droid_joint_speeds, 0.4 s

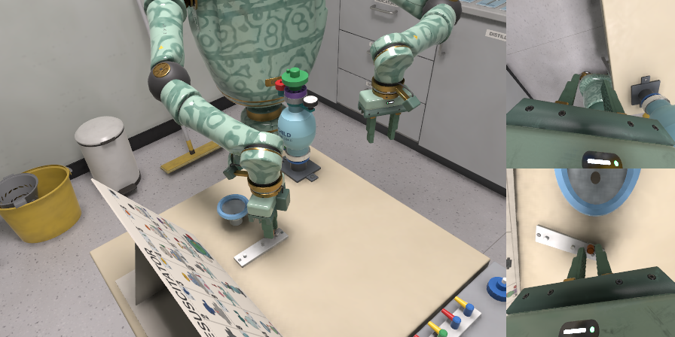R joints 74 16 -76 50 97 -96 7, 607 -171 31, 0 1 -100, -82 58 0, 18. L joints 73 35 -75 99 108 -113 -89, 483 158 103, 0 -1 -100, -13 -99 1, 41. Torso joints 315. Base. Camera 1212 -322 712, -76 16 -63, 28 95 -10

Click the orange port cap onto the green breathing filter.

[0.00, -0.01, 0.00, -0.03, 0.00, 0.01, 0.00, 0.91, 0.00, 0.00, 0.00, 0.00, 0.00, 0.00, 0.00, 0.62, 0.000, 0.000, 0.000, 0.000]
